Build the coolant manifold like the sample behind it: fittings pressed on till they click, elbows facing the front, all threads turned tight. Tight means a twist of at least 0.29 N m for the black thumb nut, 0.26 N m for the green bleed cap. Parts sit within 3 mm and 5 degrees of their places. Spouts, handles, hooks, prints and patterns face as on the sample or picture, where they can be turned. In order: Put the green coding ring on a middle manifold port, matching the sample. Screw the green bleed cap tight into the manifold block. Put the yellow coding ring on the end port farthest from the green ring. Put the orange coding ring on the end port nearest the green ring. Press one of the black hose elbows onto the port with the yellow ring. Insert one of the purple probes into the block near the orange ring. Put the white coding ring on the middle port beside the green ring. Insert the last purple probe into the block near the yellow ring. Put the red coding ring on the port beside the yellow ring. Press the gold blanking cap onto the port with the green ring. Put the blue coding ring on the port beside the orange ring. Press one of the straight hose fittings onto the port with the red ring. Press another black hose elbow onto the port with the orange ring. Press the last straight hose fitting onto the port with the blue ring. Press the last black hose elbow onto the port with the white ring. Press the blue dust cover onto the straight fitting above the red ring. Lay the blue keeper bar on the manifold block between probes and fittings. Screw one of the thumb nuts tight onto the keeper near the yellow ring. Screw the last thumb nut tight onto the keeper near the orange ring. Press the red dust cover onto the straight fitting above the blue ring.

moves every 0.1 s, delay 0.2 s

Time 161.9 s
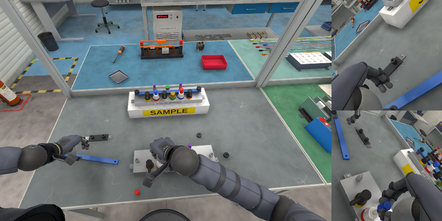C552 R495648306498600503442496582008t514536624i524558625m506561625r490543556l478542551e583627259 L411660316500600500487500401032t515477624i524430625m506430625r490460566l478461560e366554254

R501503498503500500500
R501505497505500501500
R501505497504500501500
R501506499502500500500t502519493m499489495
R501507500
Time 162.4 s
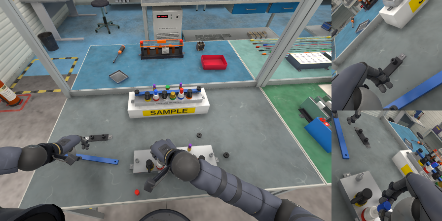C552 R496650305497600508442492581008t514536624i524558625m506561625r490543556l478542551e584628256 L411660316500600500487500401032t515477624i524430625m506430625r490460566l478461560e366554254

R501507500
hold
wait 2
Rt501510497i499495498m501494497
R500501500t499500500i500499500m500499500
Rt500498500i500502500m500501500
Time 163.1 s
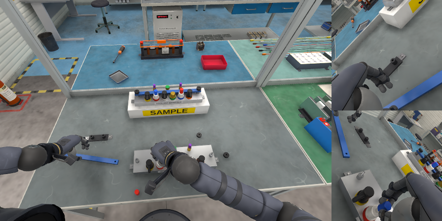C552 R496652305497600509442491581008t514536624i524558625m505561625r490543556l478542551e585628255 L411660316500600500487500401032t515477624i524430625m506430625r490460566l478461560e366554255

R500500501t500497500i500503500m500503500
R500496502496500500500i500503500m500503500
R500490503494500500500t500498500e496496515
R499486503496500499500e496495515
R499486502m500498500e496497510
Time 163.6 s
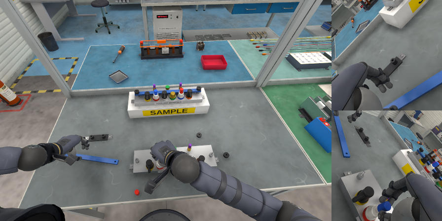C552 R496651305498600505442494581015t514533624i525561625m505564625r490543556l478542551e584627258 L411660316500600500487500401032t515477624i524430625m506430625r490460566l478461560e366554255

R500491501
Rt501499500i499501500m500499500r500498503l501498502
Rm501500500r500498506l501497503
Rr500499504l500498505 L500500500
Rt501504500i500496500m501496500r500499507l500499507
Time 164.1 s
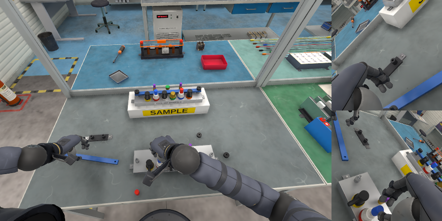C552 R496646306498600503442496582016t514532624i524562625m505563625r490542557l478541552e583626261 L411660316500600500487500401032t515477624i524430625m506430625r490460566l478461560e366554254

Rt500505500m500495500
Ri500495500m500495500
Rt500504500i500495500m500495500
Rt500504500i500495500m500495500
Rt500504500i500495500m500495500
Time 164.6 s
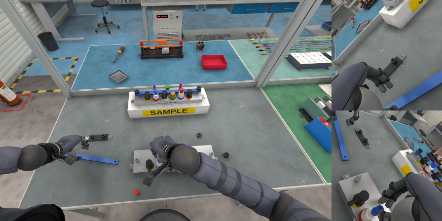C552 R496646306498600503442496582008t515535624i524559625m506558625r490540565l478539560e583626261 L411660316500600500487500401032t515477624i524430625m506430625r490460566l478461560e366554254

Rt500504500i500495500m500495500
Rt500504500
Rt500503499i499498499m500498499l500500499
R500502500t501508497i499496498m500496498r500500498l501501498
R500504500t501512496i498494498m500494497r500500497l501500497
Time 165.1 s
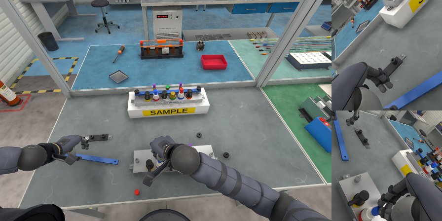C552 R496646306498600503442496582000t515541625i524551626m506551626r490540566l478539560e583626261 L411660316500600500487500401032t515477624i524430625m506430625r490460566l478461560e366554254

R501506499t500504499i500498500m500498499r500500497l501501497
R501508498t500505499i499497499m499497499r500500497
R499511500t501509497i499495498m499496498r500500497l500500498
R498512502499500500500t501511496m499496498r500500497l500500498
R500512504i499495498r500500497l500500498
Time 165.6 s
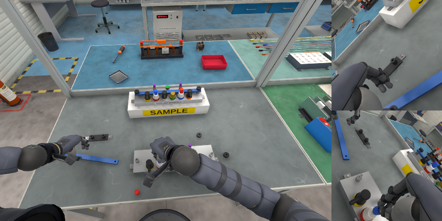C552 R495648306498600503442496581000t515541624i523550625m506549624r490540562l479540556e583627260 L411660316500600500487500401032t515477624i524430625m506430625r490460566l478461560e366554255

R502513504t501511496r500501497l500501498
R503513501l500501498
R503514498r500501498l500501498
R501515498l500501498
R499514500499500499500r499501499
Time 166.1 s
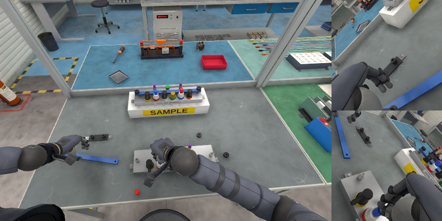C552 R495651307497600503442496581000t515545623i524550625m505550625r490541558l479541553e584627259 L411660316500600500487500401032t515477624i524430625m506430625r490460566l478461560e366554255

R500514502r499501499l500501499
R502514502
R502513501r500501499
R502511500
R501506500
